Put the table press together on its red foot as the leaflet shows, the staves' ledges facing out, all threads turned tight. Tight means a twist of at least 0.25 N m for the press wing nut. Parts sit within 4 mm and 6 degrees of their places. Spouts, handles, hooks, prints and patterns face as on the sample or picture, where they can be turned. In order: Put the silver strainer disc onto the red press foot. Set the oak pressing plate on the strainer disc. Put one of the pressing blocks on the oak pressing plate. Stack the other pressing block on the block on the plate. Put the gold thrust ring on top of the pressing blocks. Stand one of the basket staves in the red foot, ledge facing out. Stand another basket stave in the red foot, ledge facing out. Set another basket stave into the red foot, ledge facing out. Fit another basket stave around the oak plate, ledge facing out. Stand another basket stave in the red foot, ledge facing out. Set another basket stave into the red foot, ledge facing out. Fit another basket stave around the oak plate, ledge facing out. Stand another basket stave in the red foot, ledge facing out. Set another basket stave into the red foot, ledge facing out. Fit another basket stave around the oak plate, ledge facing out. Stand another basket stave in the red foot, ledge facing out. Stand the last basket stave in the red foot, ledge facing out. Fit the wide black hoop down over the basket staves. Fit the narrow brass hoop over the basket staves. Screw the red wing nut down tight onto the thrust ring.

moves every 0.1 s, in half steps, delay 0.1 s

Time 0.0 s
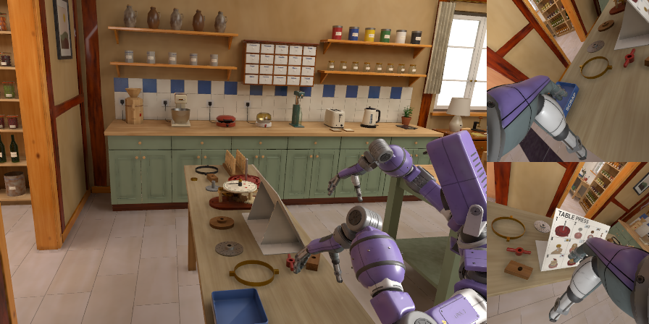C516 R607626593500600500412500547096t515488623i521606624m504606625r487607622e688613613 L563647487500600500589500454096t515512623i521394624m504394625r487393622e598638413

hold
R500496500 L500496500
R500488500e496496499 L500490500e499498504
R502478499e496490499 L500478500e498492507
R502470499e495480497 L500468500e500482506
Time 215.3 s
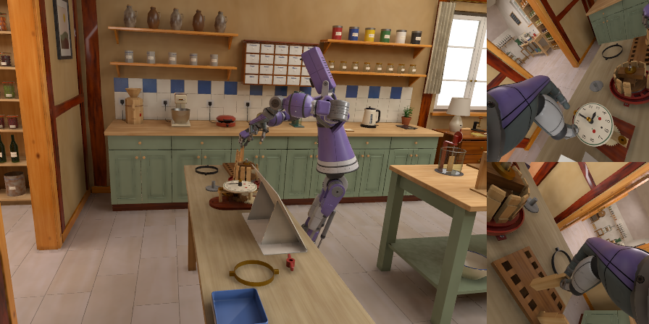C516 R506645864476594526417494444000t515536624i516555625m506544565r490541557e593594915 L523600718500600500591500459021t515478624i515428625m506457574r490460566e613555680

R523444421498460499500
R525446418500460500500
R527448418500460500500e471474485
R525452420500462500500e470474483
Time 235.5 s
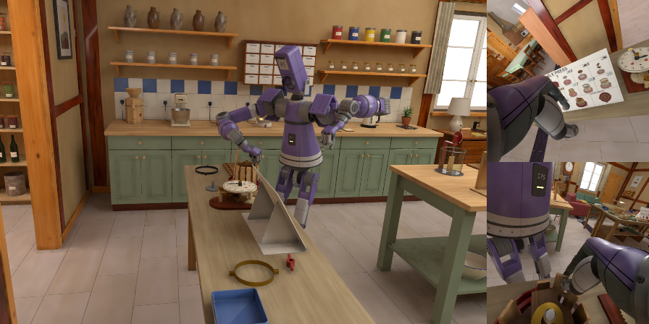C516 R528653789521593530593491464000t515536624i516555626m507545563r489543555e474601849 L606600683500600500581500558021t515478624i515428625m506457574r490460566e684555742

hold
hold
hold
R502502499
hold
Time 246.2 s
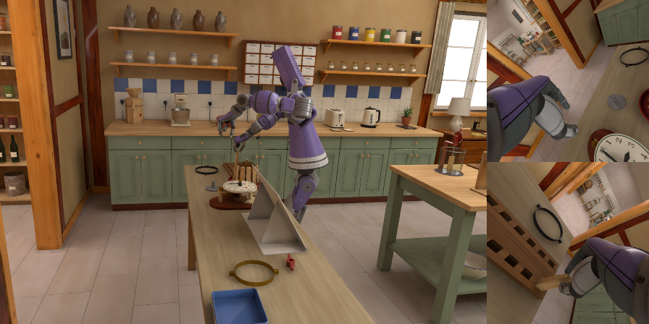C516 R498664902486594532404495473009t515530624i515564625m506544574r490541566e581593940 L483600729500600500592500462021t515478624i515428625m506457574r490460566e574555694

Rt500505500i500495500
Rt500504500i501495500
Rt500504500i501495500
Rt500501499i500498499
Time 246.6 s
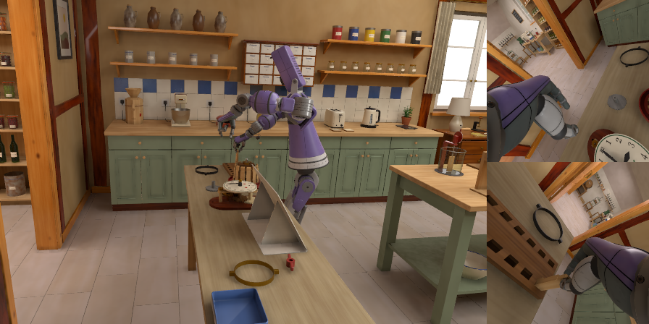C516 R498664902486594532404495473000t515536625i516558626m506544574r490541566e581593940 L483600729500600500592500462021t515478624i515428625m506457574r490460566e574555694

Rt501506498i501494498m500500499r500500499
Rt501510496i501490496m500500497r500500497
Rt501513496i502489496
R500490500m500500497r500500497
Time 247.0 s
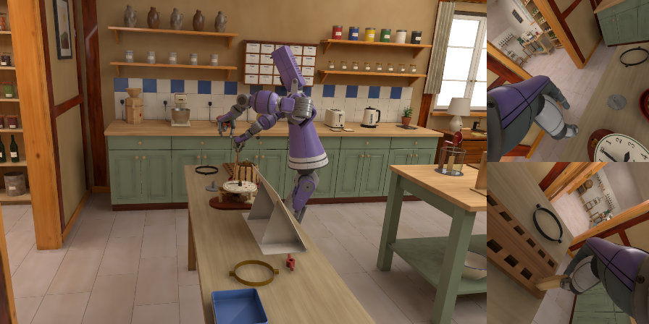C516 R498664902486594532404495473000t515537624i516556625m506544573r490541565e581593940 L483600729500600500592500462021t515478624i515428625m506457574r490460566e574555694

R500472500i502489496m500500497r500500497
R497464497500494500500m500500497
R495472489500482500500m500500497r500500497
R493482481500472500500
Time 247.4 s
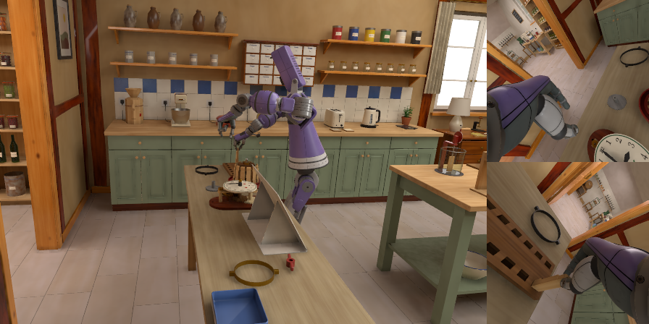C516 R498659901485594532404495472000t515537624i516556625m506544570r490541561e581591941 L483600729500600500592500462021t515478624i515428625m506457574r490460566e574555694

R492486477498466501500m500500497r500501497
R492488473498462501500
R494488473501460502500
R498490471501460502500m500500497r500501498
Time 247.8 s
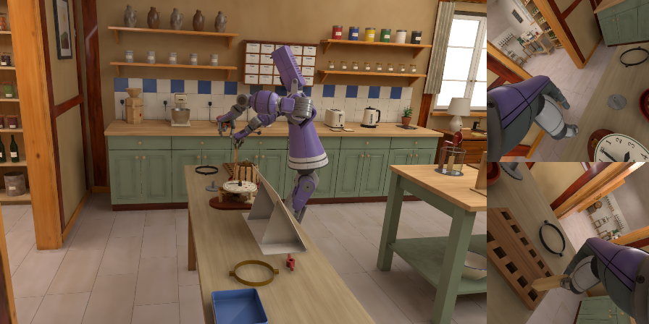C516 R496656897478594527413494450000t515537624i516556625m506544567r490542558e582589942 L483600729500600500592500462021t515478624i515428625m506457574r490460566e574555694

R500488471500460500500e494484502
R502486470498460501500
R504486470500462500500t502511496m500501498r500501499
R508488469500462500500
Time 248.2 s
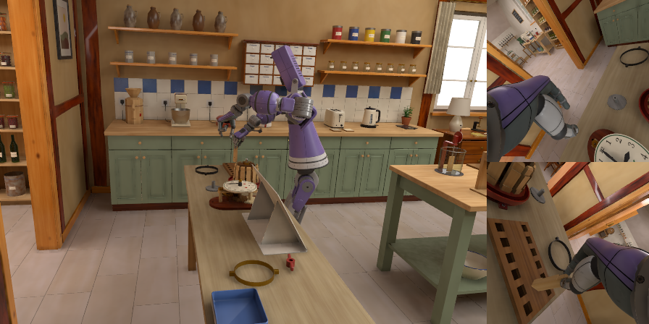C516 R495653890470594519432493427000t515537624i516556625m506544564r490543556e581586942 L483600729500600500592500462021t515478624i515428625m506457574r490460566e574555694

R509486464500460500500
R509484464500460500500
R510484462500460500500
R512482461498460501500
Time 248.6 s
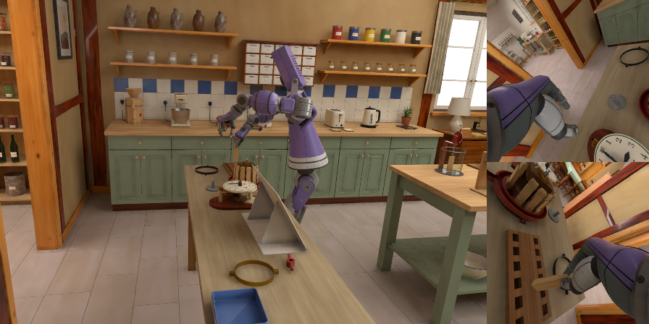C516 R497650883466594511454494411000t516537624i516556625m506545563r490543555e579585942 L483600729500600500592500462021t515478624i515428625m506457574r490460566e574555694

R516482460499460498500
R516480460500460500500
R515480458500462500500
R517480456500460500500
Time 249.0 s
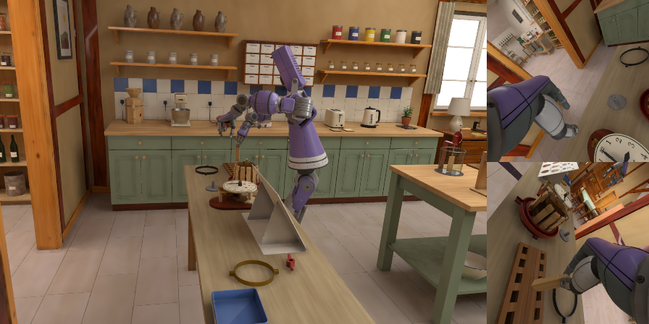C516 R500646874465594501481494402000t516537624i516556625m506545563r490543555e576586941 L483600729500600500592500462021t515478624i515428625m506457574r490460566e574555694

R519478455499460498500
R518478453499460498500
R518478453500462500500
R520476453498462501500
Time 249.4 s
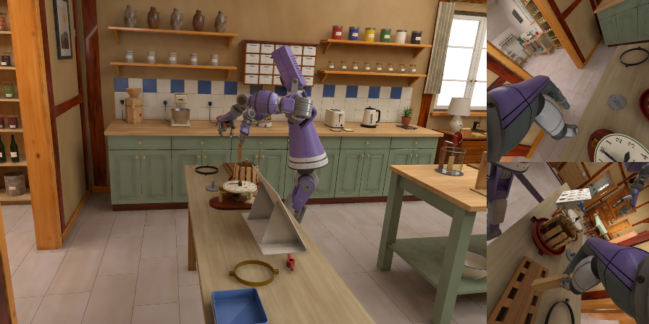C516 R503642864466594491509493401000t516537624i516556625m506545563r490543555e570587939 L483600729500600500592500462021t515478624i515428625m506457574r490460566e574555694

R520476453500462500500
R519476451500462500500e451502483
R519476451499460498500
R519476449499460498500
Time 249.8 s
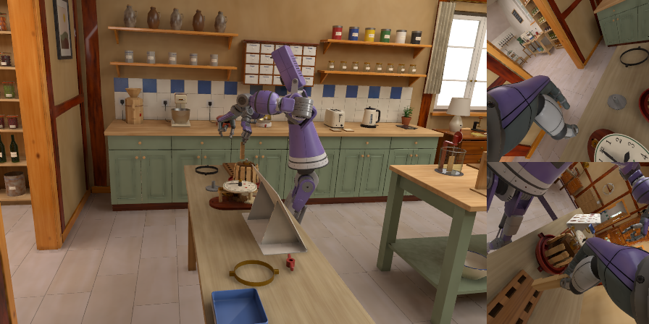C516 R508637854470593481537493407000t516537624i516556625m506545563r490543555e561589936 L483600729500600500592500462021t515478624i515428625m506457574r490460566e574555694

R519474449500462500500
R519476451500462500500
R517478451500462500500
R517478451500460500500
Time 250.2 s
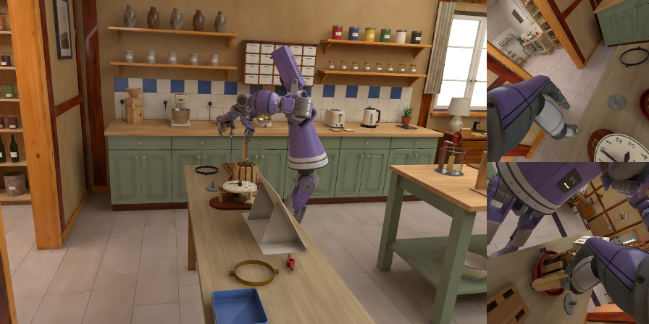C516 R512632843477594474561493421000t516537624i516556625m506545563r490543555e550590931 L483600729500600500592500462021t515478624i515428625m506457574r490460566e574555694

R517478451500460500500
R516480454500462500500e446494455
R517480456500462500500
R515482458500462500500
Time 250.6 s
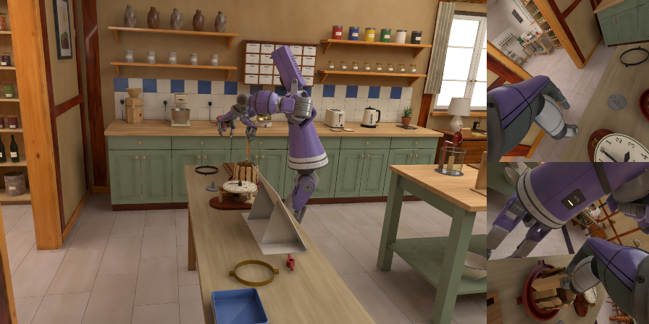C516 R516627833485594468581493442000t516537624i516556625m506545563r490543555e538590921 L483600729500600500592500462021t515478624i515428625m506457574r490460566e574555694

R513486459500460500500
R511488459500460500500
R512488461502462499500
R511490466502462499500
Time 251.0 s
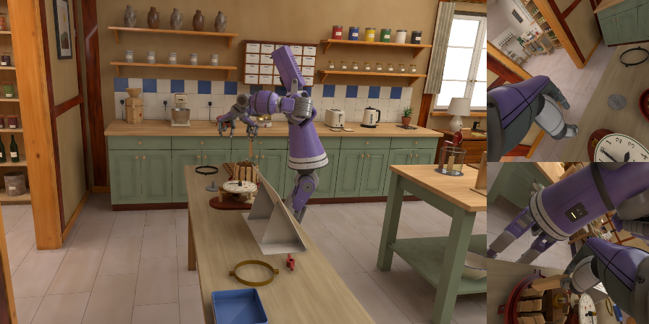C516 R519624824495594465594493468000t516537624i516556625m506545563r490543555e528590910 L483600729500600500592500462021t515478624i515428625m506457574r490460566e574555694

R510492468500462500500e465490441
R508496471500462500500e469490442
R506498471500460500500e473492441
R505502474500462500500
